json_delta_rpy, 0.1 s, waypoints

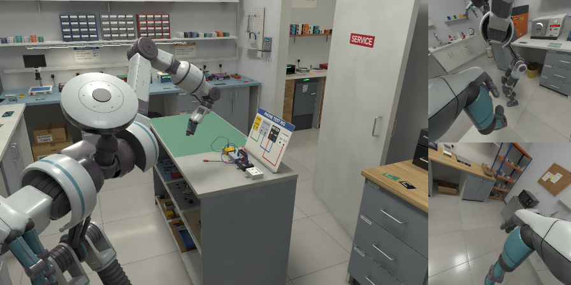R 386 -557 1402, 0 0 -100, 100 0 0, 119, tips 21 -14 152, 30 130 154, 6 130 155. L 87 675 1183, -34 -7 -94, -21 98 1, 12, tips 24 -35 133, 26 -81 135, 8 -55 93. Base. Camera 878 -834 1825, -36 85 -38, 92 39 0

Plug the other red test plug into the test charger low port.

{"right": {"position": {"x": 0.2, "y": 0.2, "z": 0.0}, "rotation": {"roll": -0.2, "pitch": 0.1, "yaw": 0.0}, "thumb": {"thumb_x": 0.0, "thumb_y": 0.1, "thumb_z": 0.0}}, "left": {"position": {"x": 4.5, "y": 41.2, "z": -28.6}, "rotation": {"roll": 0.1, "pitch": -0.2, "yaw": 0.0}, "thumb": {"thumb_x": -0.2, "thumb_y": 0.6, "thumb_z": -0.3}, "index": {"index_x": -0.1, "index_y": 0.3, "index_z": 0.0}, "middle": {"middle_x": -0.1, "middle_y": -0.1, "middle_z": 0.2}}, "base": {"forward": -0.5, "left": 0.5, "turn_left": 0.0}}
